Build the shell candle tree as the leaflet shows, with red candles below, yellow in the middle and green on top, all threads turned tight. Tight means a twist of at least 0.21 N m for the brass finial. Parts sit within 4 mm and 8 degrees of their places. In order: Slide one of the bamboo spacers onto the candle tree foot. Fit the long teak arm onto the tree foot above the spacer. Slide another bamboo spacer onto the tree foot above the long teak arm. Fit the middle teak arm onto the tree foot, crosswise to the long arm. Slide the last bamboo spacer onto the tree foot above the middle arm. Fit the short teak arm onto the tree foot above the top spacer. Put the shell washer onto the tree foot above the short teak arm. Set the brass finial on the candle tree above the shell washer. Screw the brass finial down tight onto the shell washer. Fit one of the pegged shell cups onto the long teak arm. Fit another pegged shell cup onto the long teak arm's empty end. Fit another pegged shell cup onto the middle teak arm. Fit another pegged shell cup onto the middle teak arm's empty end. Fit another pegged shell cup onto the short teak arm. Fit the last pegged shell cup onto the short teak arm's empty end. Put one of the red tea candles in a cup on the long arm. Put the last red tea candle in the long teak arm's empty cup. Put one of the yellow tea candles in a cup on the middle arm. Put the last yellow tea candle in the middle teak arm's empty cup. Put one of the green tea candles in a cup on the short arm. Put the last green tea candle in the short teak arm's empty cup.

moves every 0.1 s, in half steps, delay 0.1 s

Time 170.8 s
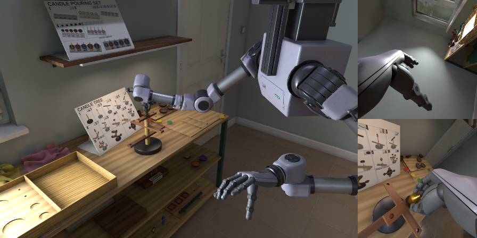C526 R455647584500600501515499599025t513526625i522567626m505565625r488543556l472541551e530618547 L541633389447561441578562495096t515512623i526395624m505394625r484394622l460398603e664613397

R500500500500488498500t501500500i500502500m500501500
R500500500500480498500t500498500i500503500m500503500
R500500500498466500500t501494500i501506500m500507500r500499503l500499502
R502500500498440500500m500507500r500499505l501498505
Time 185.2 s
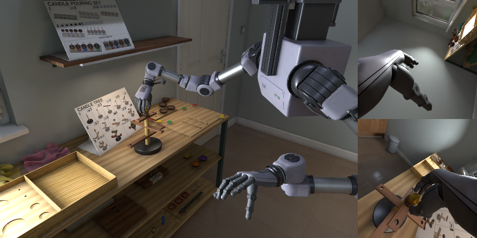C526 R455648584500600501458501409037t515521624i523573625m505573625r489540566l473538559e538610584 L541633389447561441578563495096t515512623i526395624m505394625r484394622l460398603e664613397

R500500500t500502500i500499500m500498500
R500500500500502500500t501505498i500499499m500499498r500500498l500500499
R500500500500506500500t501510497i500497499m500498498r500500497l500500497
R500500500500510500500
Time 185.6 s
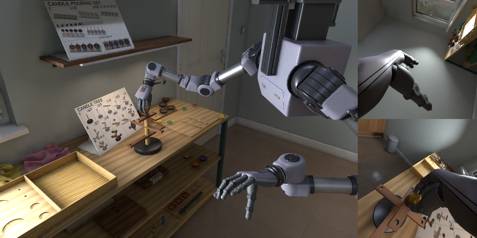C526 R455648584500600501456501410026t515526624i522568625m505566625r489540566l473538559e538611584 L541633389447561441578563495096t515512623i526395624m505394625r484394622l460398603e664613397

R500500500500520500500t501510498i500495499m500496499r500500497
R500500500500536500500i500494499r500500497l500500498
R500500498500562500500t502510498m500496499l500500498
R500500500500584502500r500500497l500500498
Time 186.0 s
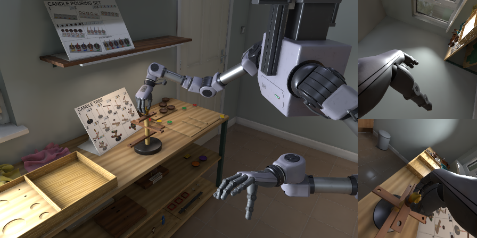C526 R455648584501600501443501418024t515527624i522567625m505565624r489540562l473538556e542614586 L541633389447561441578563495096t515512623i526395624m505394625r484394622l460398603e664613397

R500500500500596502500l500501498
R500500498500596500500
R498502498502598500500r500501498l500501498
R498502498502596502500
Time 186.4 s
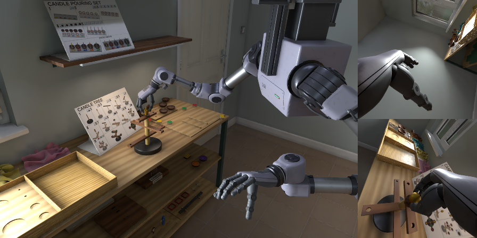C526 R455648584501600500404501471023t515527624i522567625m505565625r489540559l473539553e554623585 L541633389447561441578562495096t515512623i526395624m505394625r484394622l460398603e664613397

R498500498502598500500
R498500500500596500500r500501498l500501499
R498500500502596500500
R498500500502600498500
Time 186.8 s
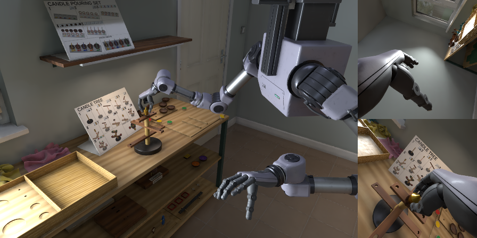C526 R455648584500600499409500541023t514527624i522566625m505564624r488541557l472539552e552631569 L541633389447561441578562495096t515512623i526395624m505394625r484394622l460398603e664613397

R498500500502598498500
R498500500502596498500
R498500500500600498500
R496500499500594498500
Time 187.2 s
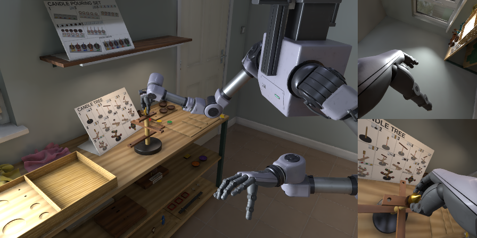C526 R455648584499600500459500591023t514527624i522566625m505564624r488542556l472540551e542628553 L541633389447561441578563495096t515512623i526395624m505394625r484394622l460398603e664613397

R498500500502574498500
R498498500502548498500
R498498500500524498500
Rt504512497r500501500
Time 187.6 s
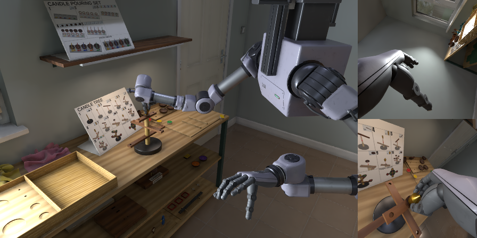C526 R455648584499600501512500599023t513527624i522566625m505564624r488542556l472540551e531619547 L541633389447561441578563495096t515512623i526395624m505394625r484394622l460398603e664613397

hold
hold
Rt502506499i500498499m500498499
R498500502500498498500t499500500i500499500m500499500r500499500
